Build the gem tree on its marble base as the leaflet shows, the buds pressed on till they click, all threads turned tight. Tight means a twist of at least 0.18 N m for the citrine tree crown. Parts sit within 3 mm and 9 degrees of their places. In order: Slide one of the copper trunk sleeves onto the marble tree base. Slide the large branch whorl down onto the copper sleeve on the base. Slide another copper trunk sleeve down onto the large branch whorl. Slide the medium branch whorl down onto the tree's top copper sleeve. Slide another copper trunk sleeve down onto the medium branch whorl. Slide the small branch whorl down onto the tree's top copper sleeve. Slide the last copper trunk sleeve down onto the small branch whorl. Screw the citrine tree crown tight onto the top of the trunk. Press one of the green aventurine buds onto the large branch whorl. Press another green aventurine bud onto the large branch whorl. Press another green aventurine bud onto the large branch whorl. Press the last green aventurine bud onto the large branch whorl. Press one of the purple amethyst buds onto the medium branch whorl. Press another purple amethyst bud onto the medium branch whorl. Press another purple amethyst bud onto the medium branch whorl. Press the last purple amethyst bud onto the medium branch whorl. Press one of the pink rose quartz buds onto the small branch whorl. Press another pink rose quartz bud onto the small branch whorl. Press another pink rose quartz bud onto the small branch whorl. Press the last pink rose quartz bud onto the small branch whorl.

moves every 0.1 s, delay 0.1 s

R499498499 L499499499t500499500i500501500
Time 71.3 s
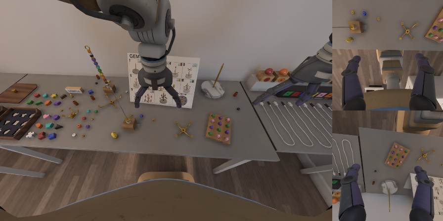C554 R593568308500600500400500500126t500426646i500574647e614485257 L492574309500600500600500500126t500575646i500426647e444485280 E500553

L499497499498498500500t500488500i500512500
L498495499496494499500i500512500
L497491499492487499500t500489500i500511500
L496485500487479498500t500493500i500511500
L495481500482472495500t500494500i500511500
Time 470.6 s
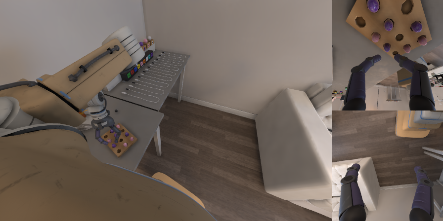C551 R621570245500600500415500553126t500426646i500574647e612486191 L431632306507593464598500520030t500524646i500477647e468535333 E532550

L499517499
L500511499500500500500
L500504499
hold
hold
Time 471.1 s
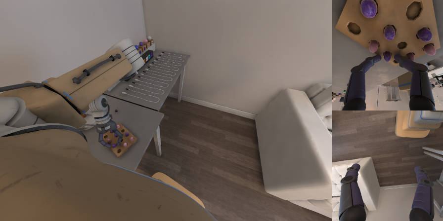C551 R621570245500600500415500553126t500426646i500574647e612486191 L430637306507593463598500520030t500524646i500477646e467540334 E532550

hold
Lt500496500i500505500
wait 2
Lt500496500i500505500
Li500505500
Lt500496500
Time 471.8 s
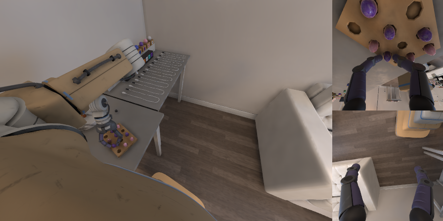C551 R621570245500600500415500553126t500426646i500574647e612486191 L430637306507593463598500520019t500518646i500482646e467540334 E532550

Lt500496500i500505500
Li500505500
Lt500496500i500505500
Lt500501500i500501499
Lt500494498i500511496
Lt500488495i500521491
Lt500483492i500526487
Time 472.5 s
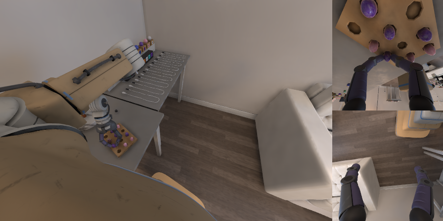C551 R621570245500600500415500553126t500426646i500574647e612486191 L431637306507593463598500520011t500514645i500486646e467540334 E532550

Li500525488
Lt500483492
hold
hold
L499496499
L499491500500499500500
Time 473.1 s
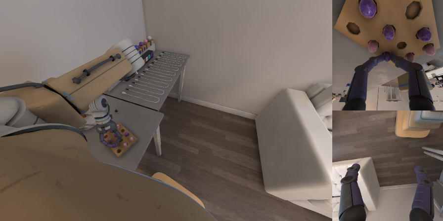C551 R621570245500600500415500553126t500426646i500574647e612486191 L431637306508593463598500520010t500513645i500486646e467539334 E532550

L499484503500496500500t500486494i500521490
L499479508500491500500t500492497i500514495
L499477516500482500500t500494498i500511496
L499476525500473500500
L497480531500464500500t500493497
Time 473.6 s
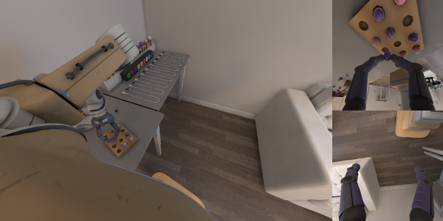C551 R621570245500600500415500553126t500426646i500574647e612486191 L431626315519593468586500551011t500514645i500486646e461529336 E532550

L494482534500457500500
L491485530500455500500t500491496i500512495
L488486526500454500500t500490496i500515494
L487487522501454500500t500488495i500518492e462480496
L486487521501454500500t500486494i500520491
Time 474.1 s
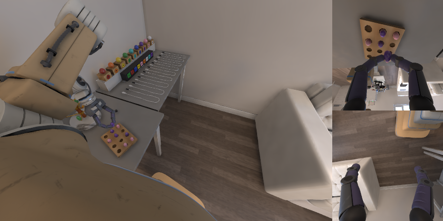C551 R621570245500600500415500553126t500426646i500574647e612486191 L426619329536593490527500596011t500514645i500486646e440517336 E532550

L486487521500453500500t500485493i500523489
L486487520500453500500t500483492i500525487
L486487519500454500500
L484486518500453500500i500525488
L482486516501454500500
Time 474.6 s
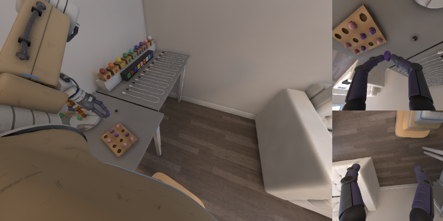C551 R621570245500600500415500553126t500426646i500574647e613487191 L417612343529593523436500577010t500513645i500486646e431508333 E532550

L480486514501455500500
L477485512500454500500
L476485511500453500500
L476485510500454500500
L475485510500454500500
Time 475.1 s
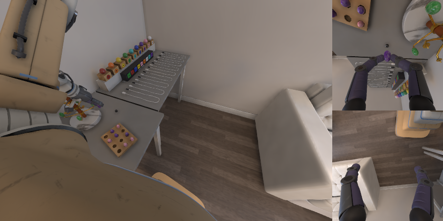C551 R621570245500600500415500553126t500426646i500574647e612487191 L404605350501593537400501501010t500513645i500486646e439502330 E532550

L476487507500454500500e531497497
L478488503500454500500
L479489497500454501500
L480491493500453501500
L482493492500458500500
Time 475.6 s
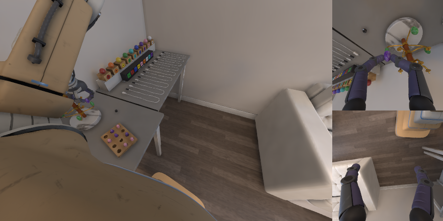C551 R621570245500600500415500553126t500426646i500574647e612486191 L391599350472593525433500425010t500513645i500486646e454503329 E532550

L485494493500464500500
L489495495500474500500
L493497496500484500500
Lt500489495i500517493
L499499498500498500500t500493497i500510496
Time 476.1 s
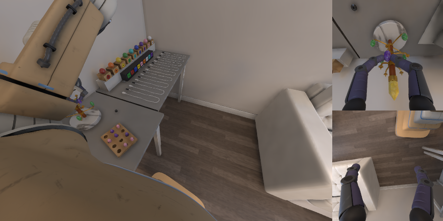C551 R621570245500600500415500553126t500426646i500574647e612486191 L387598348466593514463500407011t500513645i500486646e457505329 E532550

hold
Li500511496
hold
L499503500
L498507500
L498508499
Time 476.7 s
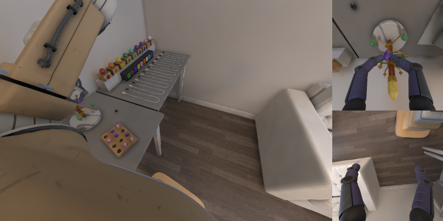C551 R621570245500600500415500553126t500426646i500574647e612486191 L387599348465593514463500407011t500513645i500485646e457506330 E532550

L499507499
L500507499
L500506499
L500506499
L500505499
